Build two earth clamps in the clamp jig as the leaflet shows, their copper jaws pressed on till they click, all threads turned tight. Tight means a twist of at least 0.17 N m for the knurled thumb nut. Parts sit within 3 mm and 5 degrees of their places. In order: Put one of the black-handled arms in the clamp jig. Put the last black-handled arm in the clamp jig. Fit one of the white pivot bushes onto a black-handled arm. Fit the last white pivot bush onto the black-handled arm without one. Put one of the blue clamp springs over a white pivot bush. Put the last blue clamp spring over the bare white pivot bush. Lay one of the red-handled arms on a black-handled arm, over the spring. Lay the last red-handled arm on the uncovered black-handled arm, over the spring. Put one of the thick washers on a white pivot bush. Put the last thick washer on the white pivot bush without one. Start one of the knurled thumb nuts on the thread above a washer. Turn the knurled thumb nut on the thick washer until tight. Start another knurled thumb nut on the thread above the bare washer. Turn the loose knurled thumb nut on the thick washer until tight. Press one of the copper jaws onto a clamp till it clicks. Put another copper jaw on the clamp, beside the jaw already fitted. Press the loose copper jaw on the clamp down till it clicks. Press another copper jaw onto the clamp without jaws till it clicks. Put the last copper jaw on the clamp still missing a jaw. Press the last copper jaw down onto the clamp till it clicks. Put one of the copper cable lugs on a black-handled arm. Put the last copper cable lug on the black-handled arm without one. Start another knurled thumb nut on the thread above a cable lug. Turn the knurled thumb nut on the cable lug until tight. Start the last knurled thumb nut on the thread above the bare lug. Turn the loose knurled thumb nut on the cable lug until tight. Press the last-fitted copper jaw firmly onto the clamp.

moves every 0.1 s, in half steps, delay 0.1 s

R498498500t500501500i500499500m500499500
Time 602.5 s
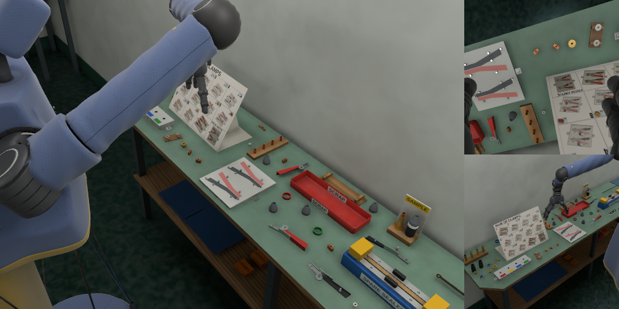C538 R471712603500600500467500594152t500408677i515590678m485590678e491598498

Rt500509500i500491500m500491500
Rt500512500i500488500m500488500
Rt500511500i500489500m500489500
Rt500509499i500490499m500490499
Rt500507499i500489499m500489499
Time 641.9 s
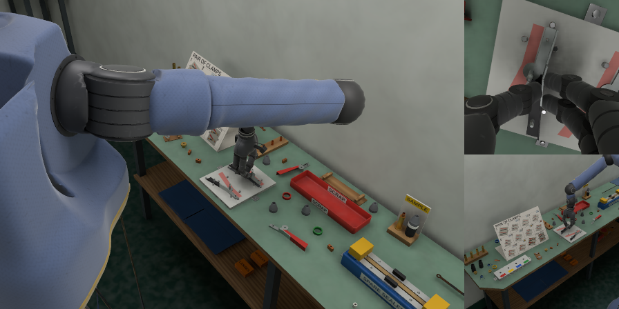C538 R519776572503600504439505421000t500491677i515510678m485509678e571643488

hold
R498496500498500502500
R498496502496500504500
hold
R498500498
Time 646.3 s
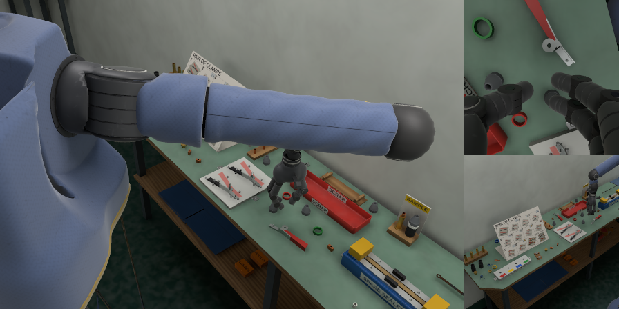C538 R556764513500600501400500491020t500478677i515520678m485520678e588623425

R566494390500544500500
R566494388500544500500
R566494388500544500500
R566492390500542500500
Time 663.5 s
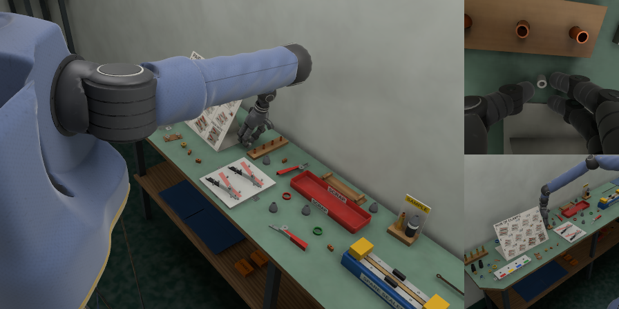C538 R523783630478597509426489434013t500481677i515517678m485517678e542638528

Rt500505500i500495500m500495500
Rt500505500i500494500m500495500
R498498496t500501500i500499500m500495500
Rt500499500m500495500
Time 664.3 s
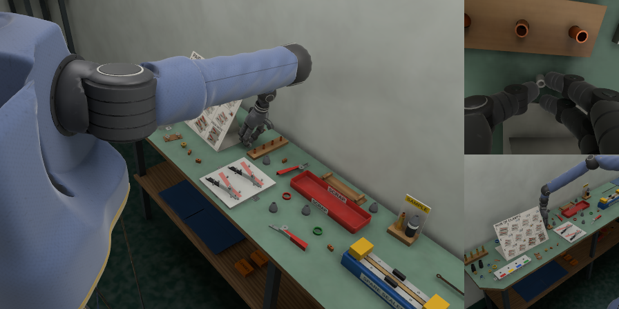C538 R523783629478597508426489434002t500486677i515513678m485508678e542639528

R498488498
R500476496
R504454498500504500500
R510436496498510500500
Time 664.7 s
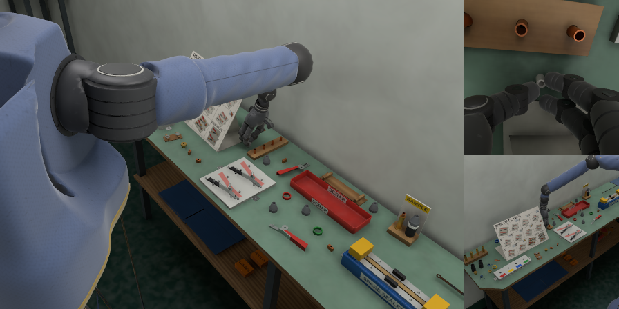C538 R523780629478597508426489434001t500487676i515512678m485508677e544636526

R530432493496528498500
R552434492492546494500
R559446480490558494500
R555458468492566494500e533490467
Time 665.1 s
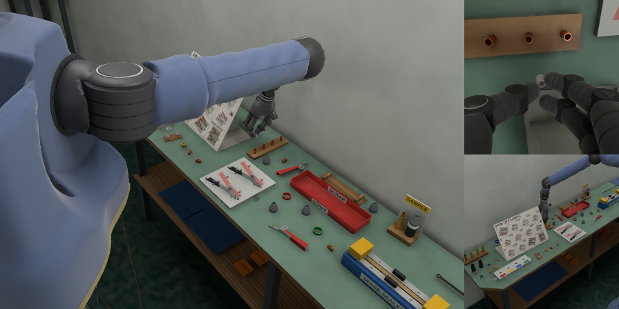C538 R532766628483598510411489456001t500487676i515512678m485508677e552629520

R538474449494568494500
R520484431496568494500
R507492410496574494500
R497494400498580494500e548512426
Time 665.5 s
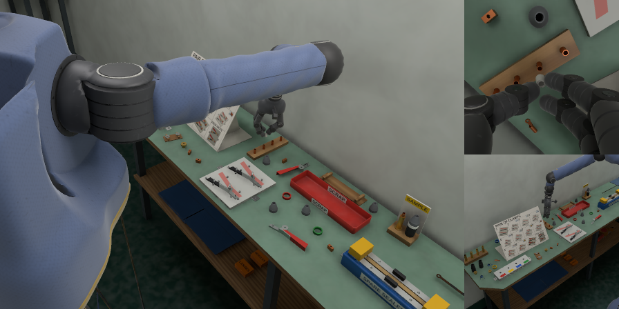C538 R540762618492599512400492501001t500487676i515512678m485508677e561629509

R487498400500580496500e542510429
R479498407502578496500e532514439
R469498411504576496500e524516449
R459498415506574496500e519514459
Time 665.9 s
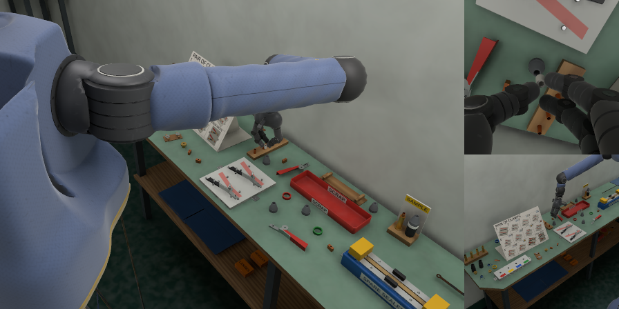C538 R538761596504599514419495558001t500487676i515512678m485508677e571630492

R457498419508572498500e515514465
R457498425510568498500
R464512437508556498500
R470534455506538500500
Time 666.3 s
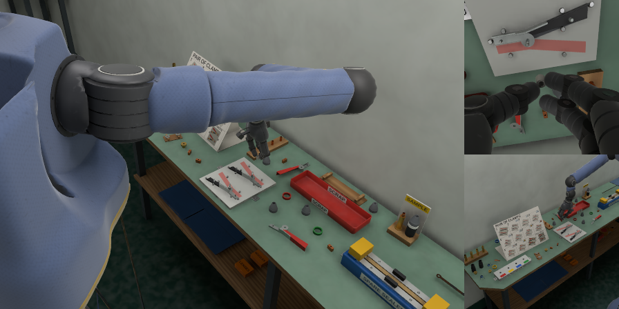C538 R530761579515598516461491591001t500487676i515512678m485508677e575633484

R483540475504522500500
R494532490
R496516498
R496504498
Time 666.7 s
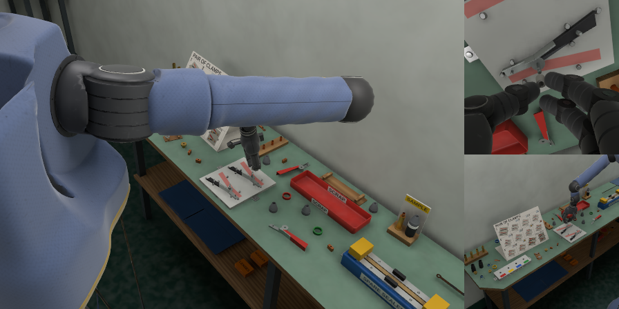C538 R527770572518597516479488597001t500487676i515512678m485508677e574639483

hold
hold
hold
hold
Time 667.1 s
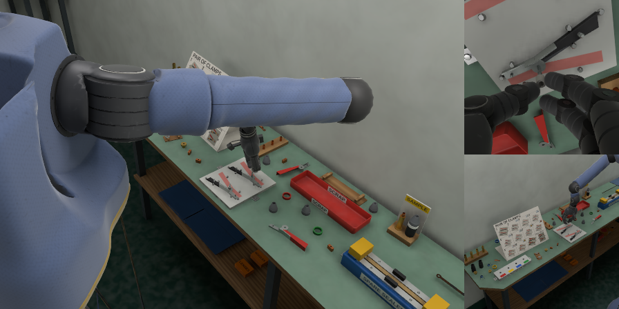C538 R527770572518597516479488597001t500487676i515512678m485508677e574639483

R500500500
R500502500
R498502500
R498500500
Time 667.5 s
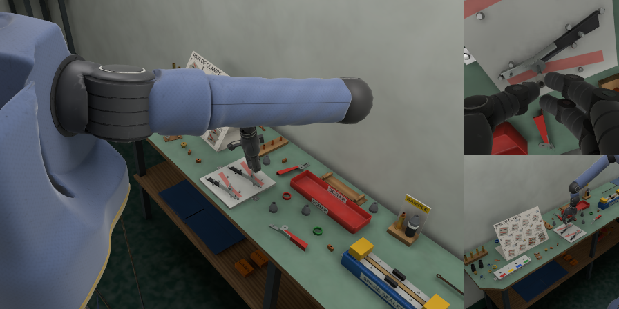C538 R527771573518597516479488597001t500487676i515512678m485508677e574639484

hold
R498498498
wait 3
R498496496
R498500496
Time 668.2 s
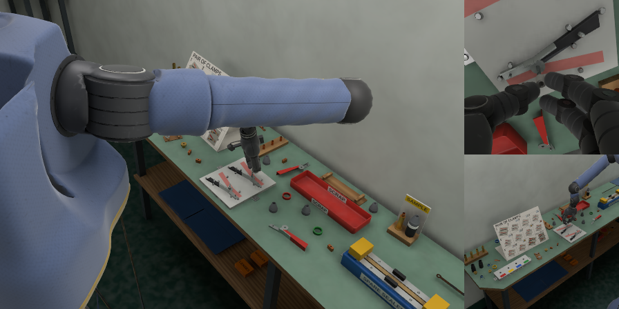C538 R527771573518597516479488597001t500487676i515512678m485508677e574639483

R498504498
R496508498
R498512498
R498518498e496504506
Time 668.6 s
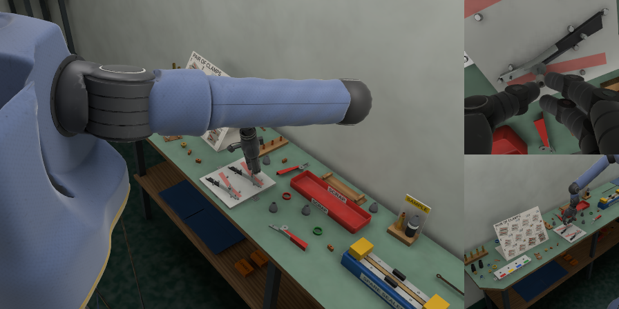C538 R527774572518597516479488597001t500487676i515512678m485508677e573641484

R498522498e494506508
R498518498e494512504
R496512498
R496504500
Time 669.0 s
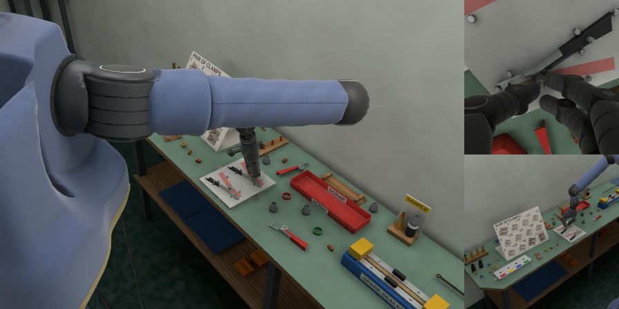C538 R527778572518597515479488597001t500487676i515512678m485508677e572642485

R498502500
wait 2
R498496498
hold
Rt500503499i500496499
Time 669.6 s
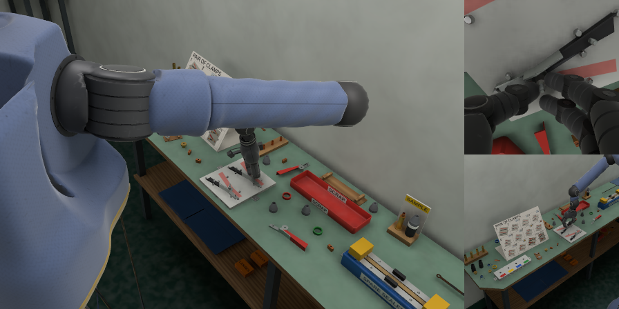C538 R527779573518597516479488597001t500487676i515512678m485508677e572642485

Rt500501500i500499500
Rt500499500i500501500m500501500
Rt500498500i500502500m500503500
Rt500496500i500503500m500504500
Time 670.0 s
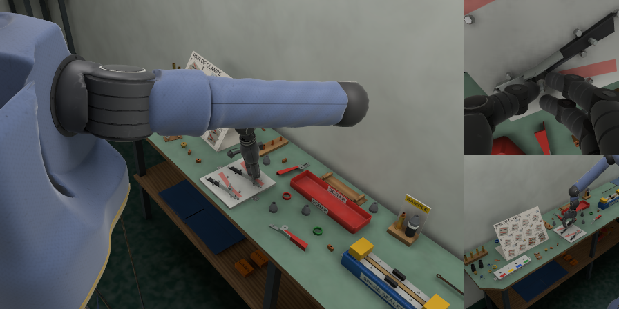C538 R527779573518597516479488597004t500485677i515514679m485509677e572642485

Rt500495500i500504500m500505500
Rt500494500i500506500m500509501
Rt500496500i500504499m500508501
hold
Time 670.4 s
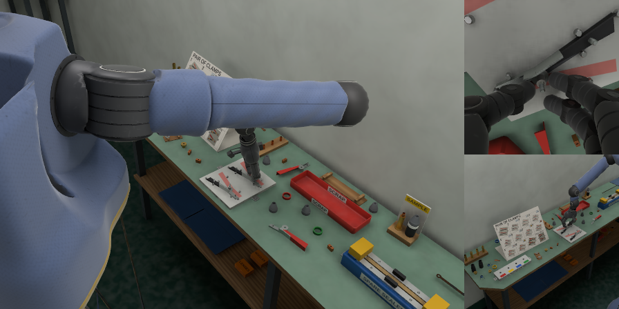C538 R527779573518597516479488597014t500480677i515518679m485515678e572642485

Rm500503500
Rt500499500
hold
Rt500499500
Rt500499500
hold
R498494498
R498488498
R498478498
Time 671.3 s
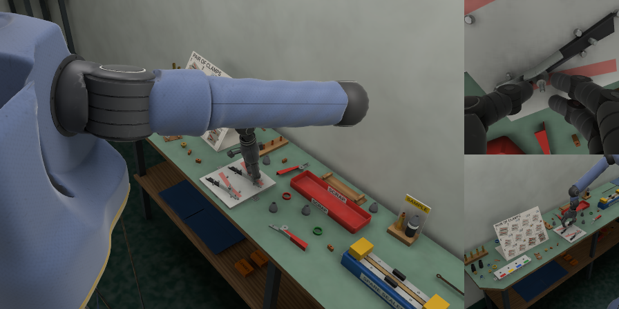C538 R527779572518597516479488597019t500478676i515520678m485520678e573642485

R498460500
R496442500500496500500
R492426506496482498500
R488414514492466494500t500498500i500503500m500503500e502458514
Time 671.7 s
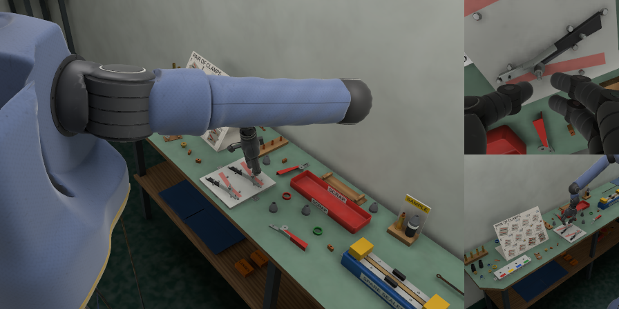C538 R527769573517597516476488596019t500478676i515520678m485520678e574637483

R481414527486446492500e495456530
R477424535484430493500t500498500e489460536
R477434535484430493500e489464534
R481440531486436494500e489466530
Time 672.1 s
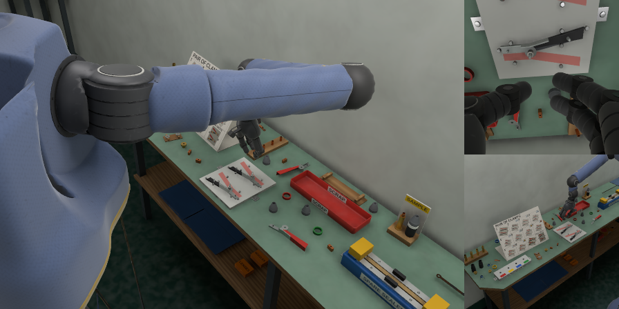C538 R523752579516598514436499577024t500476676i515522678m485522678e573628490

R483450523488448496500
R487460516492460496500
R490472512494472496500
R492484506496484498500
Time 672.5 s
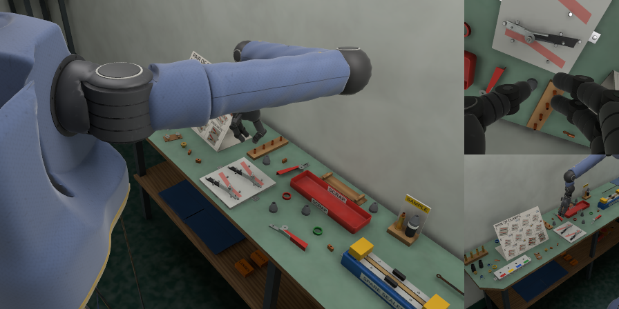C538 R520743584514598512414506551025t500476676i515523678m485523678e572623493

R494492502
R498494500500498500500
hold
hold
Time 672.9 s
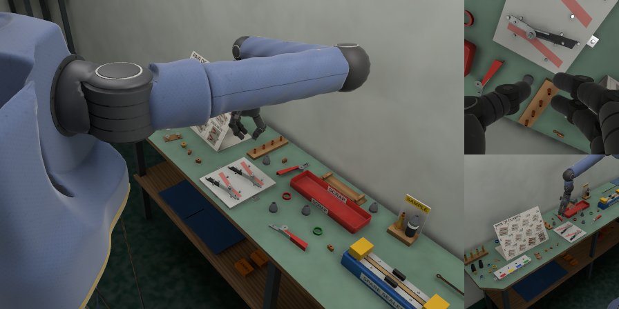C538 R520741585513598512410507543025t500476676i515523678m485523678e571622494

hold
B502503500
B507508500
R494498500 B512514500
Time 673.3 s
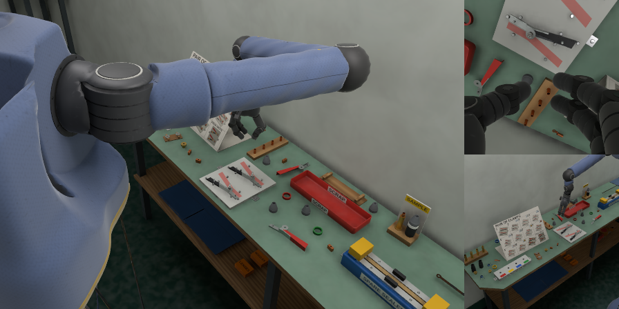C538 R519741586513598512410507544025t500476676i515523678m485523678e570622496

B516520500
B521526500
B525531500
B529535500
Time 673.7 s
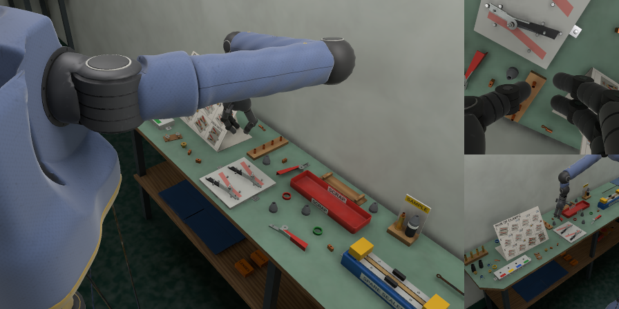C538 R509741597513598512410507543025t500476676i515523678m485523678e560622508

B532539500
B535543500
B538547500
B541550500
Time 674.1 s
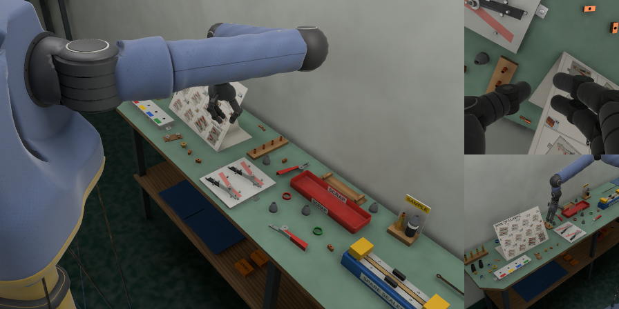C538 R494741616513598512410507544025t500476676i515523678m485523678e545622526

B542552500
B543553500
B545554500
B545554500
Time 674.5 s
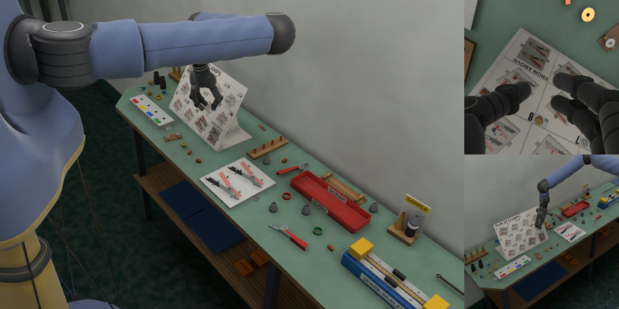C538 R476741636514598512410507544025t500476676i515523678m485523678e530622543

B544554500
B543552500
B542551500
B539549500
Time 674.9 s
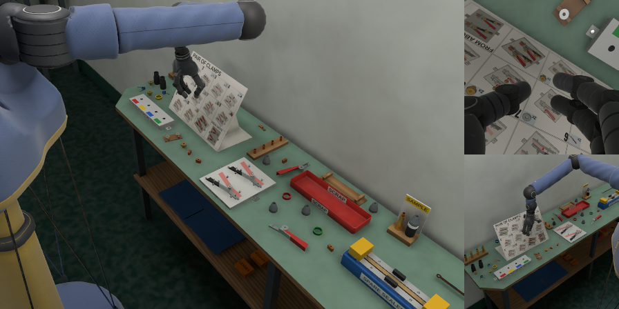C538 R455741663513598512410507544025t500476676i515523678m485523678e506622572

B537545500
B534541500
B531538500
B527534500
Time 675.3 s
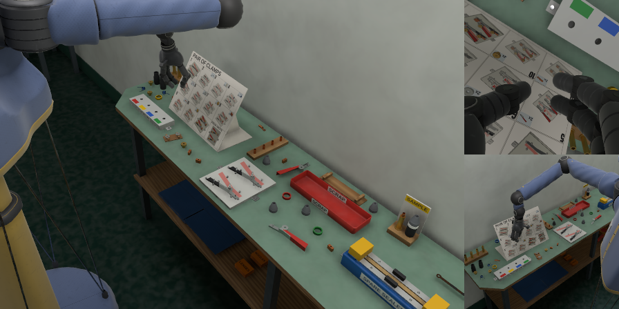C538 R441741679514598512410507544025t500476676i515523678m485523678e494622586

B523529500
B519523500
B515517500
B510512500
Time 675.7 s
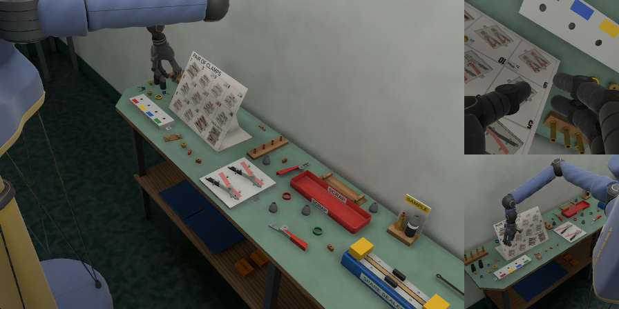C538 R430741692514598512410507544025t500476676i515523678m485523678e482622601

B505506500
hold
hold
hold
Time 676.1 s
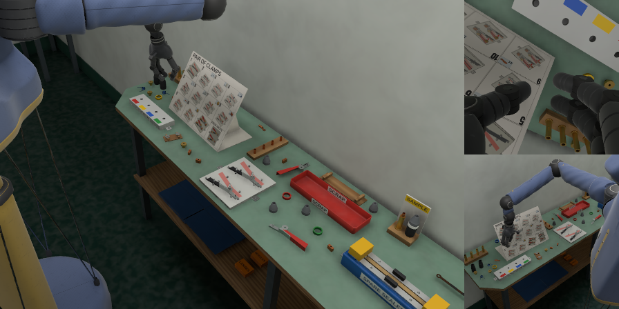C538 R429741693513598512410507544025t500476676i515523678m485523678e481622602

hold
hold
R496492502498494500500
R494484504498484498500
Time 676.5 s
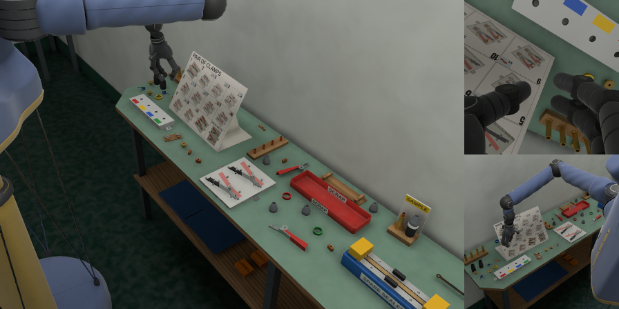C538 R429741694513598511410507542025t500476676i515523678m485523678e480622603

R490474510496472498500e493464518
R489464518492458496500e489452526
R485450529490442496500e485458529
R479446533488428496500
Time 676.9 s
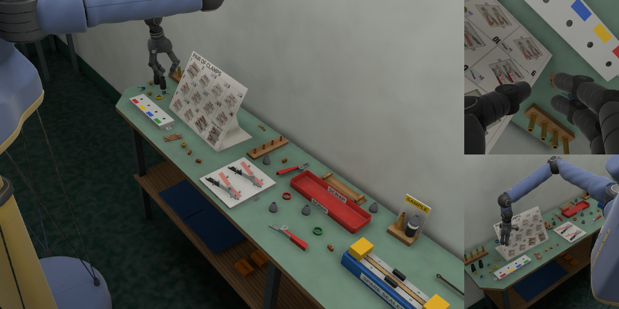C538 R427734698512599510401511511025t500476676i515523678m485523678e478613608

R477448537488420496500
R477452543488416496500
R475468543488414496500e471474543
R475482545490414496500e469478543
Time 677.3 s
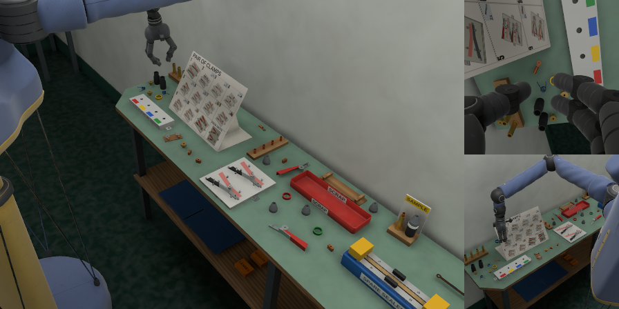C538 R422725707508599508415511449025t500476676i515523678m485523678e473607616

R473500545490412496500e467490545
R475516541490412498500e465502545
R477526543492414500500e463500545
R477546539492412500500e458512549
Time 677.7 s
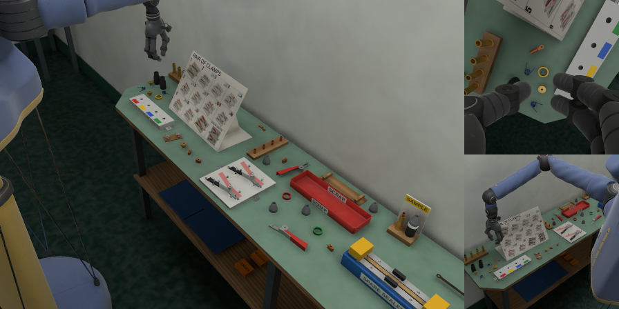C538 R417728717505600504466506406025t500476676i515523678m485523678e465605626

R477556539494412500500e456520550
R477566537496414500500e459530545
R479570533496416502500
R483564531496422502500
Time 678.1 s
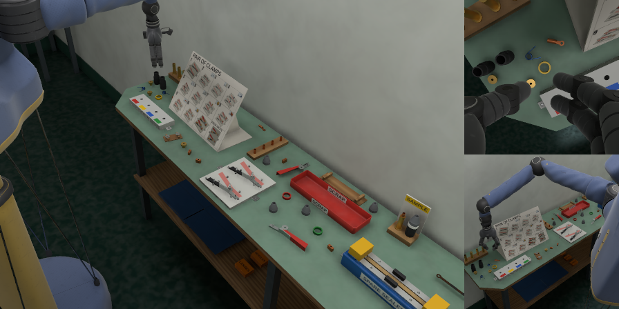C538 R413743726502600501531500405025t500476676i515523678m485523678e455609637

R485550527498436502500
R487538518500450502500
R490526510500466502500
R494514506502480500500
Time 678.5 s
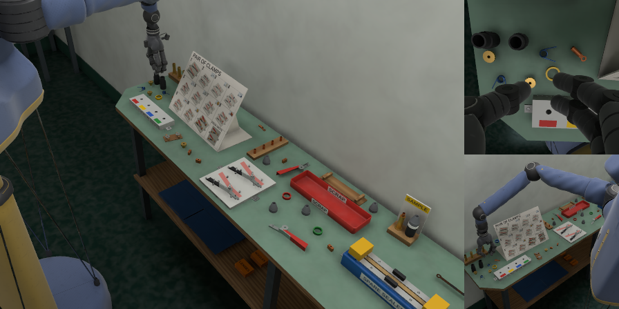C538 R411753731500600500565500424025t500476676i515523678m485523678e448613643

R494502502502492500500
hold
R498496498500500500500
hold
R498498498
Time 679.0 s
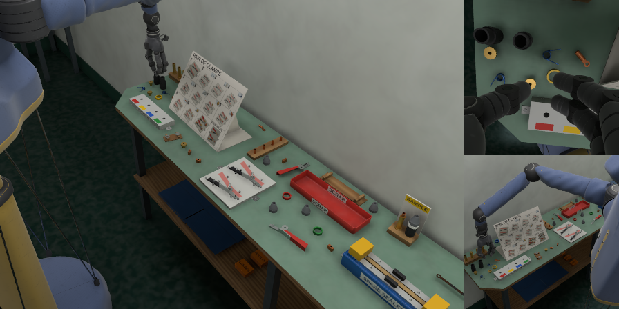C538 R410754731500600500568500427025t500476676i515523678m485523678e448613643

R500502500500494500500
R502508500498484500500
R504518500496472498500
R508528500496460498500
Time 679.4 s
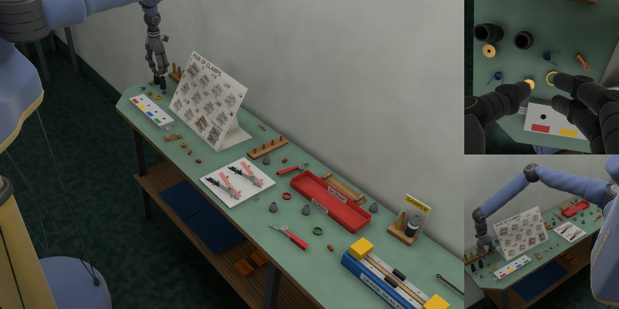C538 R411757732500600498577499436025t500476676i515523678m485523678e445614645

R510530500496454498500
R510532500496454498500
R510532500494454498500e471534519
R510532500494452500500e475542517
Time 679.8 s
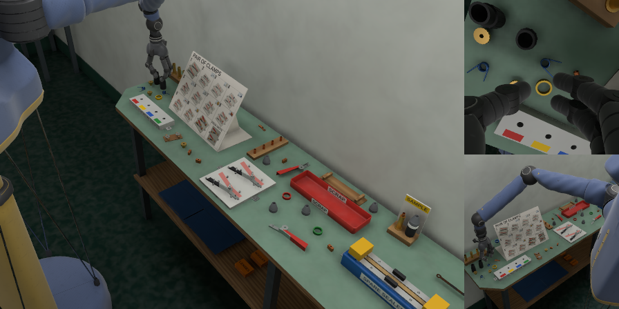C538 R414764732502600495594496467025t500476676i515523678m485523678e440617649

R510534500494452500500
R510534500494456500500
R504540500496466500500
R502546498498480500500
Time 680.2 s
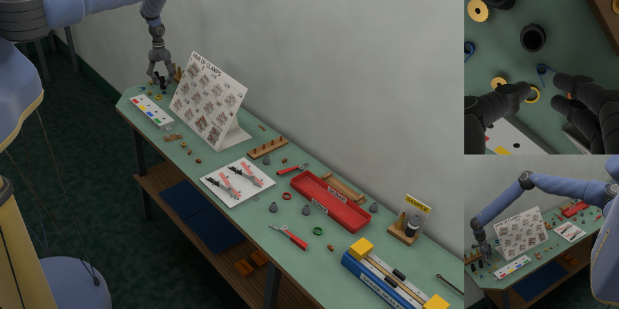C538 R416772732503600491600496497025t500476676i515523678m485523678e436620652

R500542498500490498500
R500534498500498498500
R498524498
R498514500
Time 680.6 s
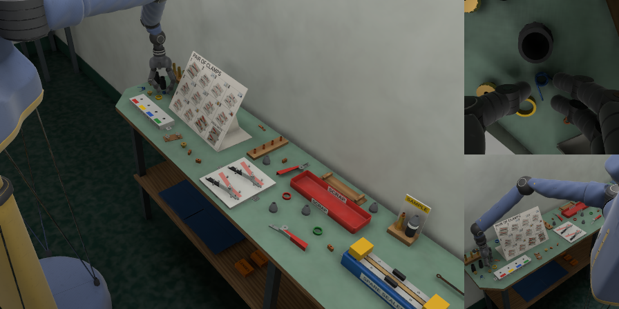C538 R417782732504599490600496503025t500476676i515523678m485523678e430628654

R498508498
R498504496
hold
R498498498
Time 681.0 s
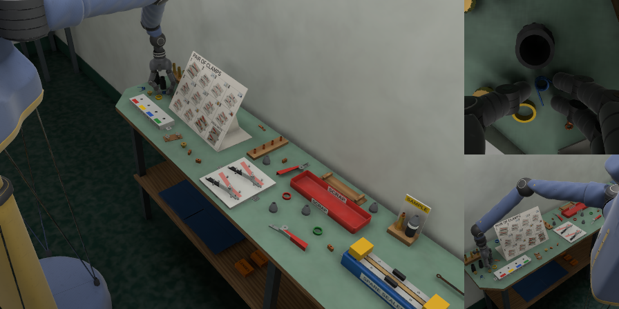C538 R416784732504599490600496503024t500476676i515523678m485523678e430629655

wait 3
R498500498t500503500i500496500m500496500
Rt500504500i500495500
Rm500496500
Rt500504500i500495500m500495500
Rt500504500i500495500
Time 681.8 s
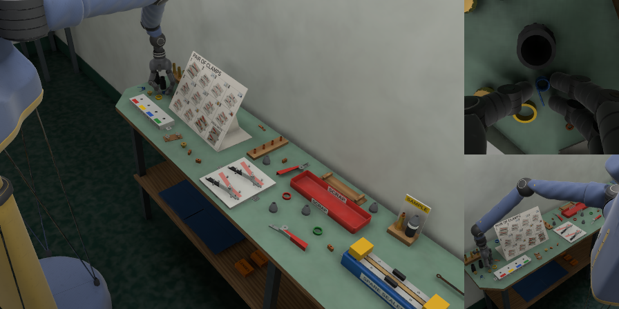C538 R416784732504599491600496503018t500479676i515519678m485519678e430629655

Rt500504500i500495500m500495500
Rt500501500i500499500m500495500
Rt500499500m500495500
Rm500495500
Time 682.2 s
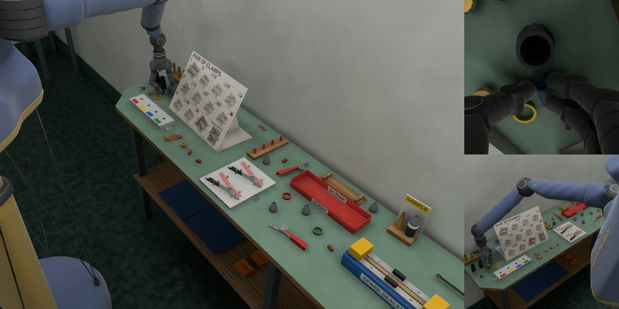C538 R416783732504599491600496503011t500481677i515516678m485513678e430629655

Rm500495500
Rm500499500
Rt500503499i500497499m500499499
Rt500504499
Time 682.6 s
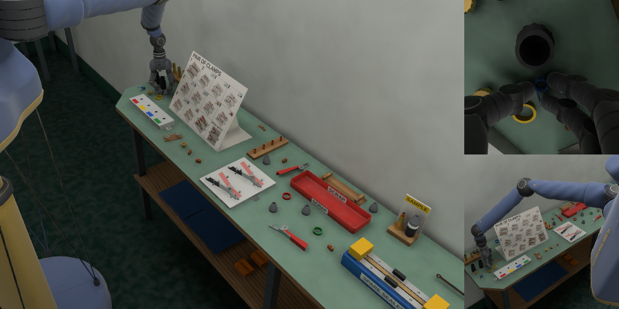C538 R416784732504599491600496503010t500480676i515516678m485510678e430629654

Rm500498499
hold
R498500498500498500500
hold
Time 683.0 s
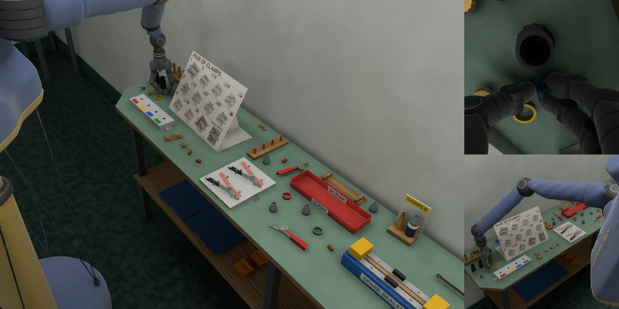C538 R416784732504599491600496503009t500481676i515516678m485509678e430629655

hold
R498488498
R498474498
R498450498
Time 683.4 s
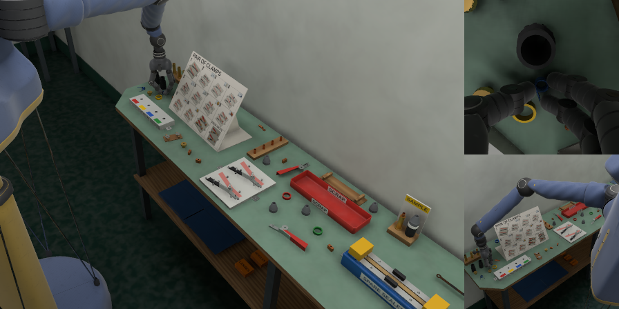C538 R416782732504599491600496504008t500482676i515516678m485509677e431627654

R494428496
R492406498
R484394497
R460400495
